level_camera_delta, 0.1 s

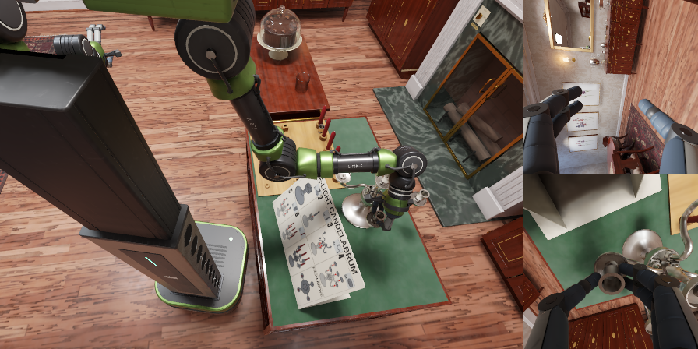R 401 800 345, 2 100 4, 8 -4 100, 24, tips 0 -22 144, 12 19 146, -12 20 147. L -559 585 925, -12 18 98, 2 98 -18, 80, tips 0 49 146, 12 -48 147, -12 -48 147. Base. Camera 1817, 2 85 53, 100 -2 0

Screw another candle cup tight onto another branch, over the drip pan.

R500500501498432498499t500501500m500499500 L500500500500500500501t500500500i500500500m500500500 B500500500
